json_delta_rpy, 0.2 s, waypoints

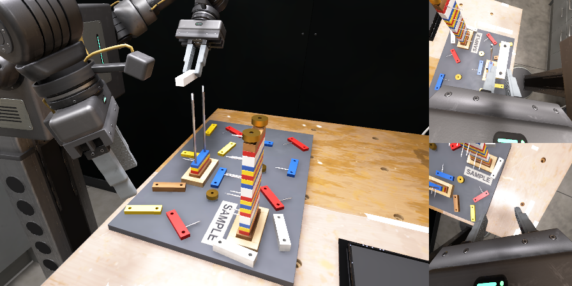R 425 -347 218, 27 13 -95, 44 -90 0, 60. L 420 6 277, -9 -62 -78, -99 14 0, 19. Base. Camera 612 -628 436, -19 86 -48, 98 21 -1

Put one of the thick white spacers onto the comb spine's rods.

{"right": {"position": {"x": 0.1, "y": 0.0, "z": 0.0}}, "left": {"position": {"x": 6.4, "y": -3.4, "z": -1.1}, "grip": 0.08}, "base": {"forward": 0.1, "left": 0.0, "turn_left": 0.0}}
